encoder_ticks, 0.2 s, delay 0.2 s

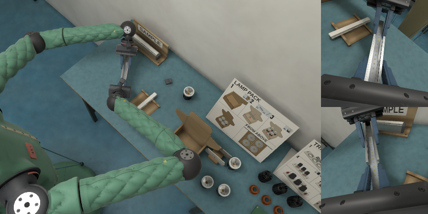R joints 85 26 -116 117 8 -47 -91, 684 134 101, 59 58 -57, 71 -71 1, 17. L joints 49 39 -51 86 -76 102 -93, 754 203 104, -51 -51 -69, -70 71 -1, 32. Torso joints 738. Base. Camera 330 -516 1470, 29 28 -92, 77 -63 5
3016,2339,724,3385,2135,1515,1017,17,2608,2489,1469,3021,1186,3213,985,32,738,0,0,2048

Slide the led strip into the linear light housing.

3013,2345,724,3391,2128,1513,1018,28,2608,2490,1469,3022,1186,3213,985,0,738,0,0,2048
